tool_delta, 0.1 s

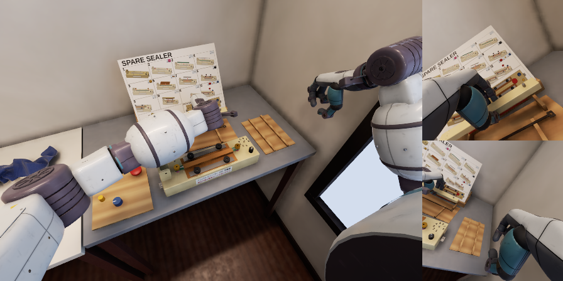R 351 416 504, 1 100 1, -17 -1 99, 10, tips 24 37 133, 26 80 136, 9 55 92. L -52 577 661, -12 93 35, 32 37 -87, 23, tips 21 -36 153, 33 -79 154, 9 -80 153. Base. Head -24 48. Camera 1496, 0 75 66, 100 0 0

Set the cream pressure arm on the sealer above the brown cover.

R500500500t500500500i500500500m500500500 L496529462502499499485t504465486i498517494m499514494 B500500500
